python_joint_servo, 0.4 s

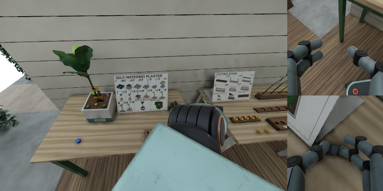R joints -30 52 41 6 29 129, 251 -763 822, 73 -30 -62, -15 -95 28, 18, tips 0 -18 146, 12 22 147, -12 13 148. L joints -57 10 137 1 -29 88, 307 242 955, 78 -6 -63, -17 -98 -11, 42, tips 0 30 146, 12 -29 147, -12 -29 146. Torso joints 833. Base. Head -56 43. Camera 96 -69 1601, 41 -60 -69, -83 -56 0
right.servo_j([-0.517, 0.905, 0.720, 0.098, 0.500, 2.248])
right.gripper.move(0.018)
right.move_thumb(0.000, -0.018, 0.146)
right.move_index(0.012, 0.022, 0.147)
right.move_middle(-0.012, 0.013, 0.148)
left.servo_j([-0.993, 0.181, 2.395, 0.013, -0.507, 1.541])
left.gripper.move(0.042)
left.move_thumb(0.000, 0.030, 0.146)
left.move_index(0.012, -0.029, 0.147)
left.move_middle(-0.012, -0.029, 0.146)
torso.move(0.833)
base.move(0.000, 0.000, 0.000)
head.move(-0.971, 0.758)

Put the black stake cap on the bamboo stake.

right.servo_j([-0.516, 0.905, 0.719, 0.097, 0.500, 2.249])
right.gripper.move(0.003)
right.move_thumb(0.000, -0.015, 0.144)
right.move_index(0.012, 0.022, 0.146)
right.move_middle(-0.012, 0.001, 0.143)
left.move_index(0.012, -0.030, 0.147)
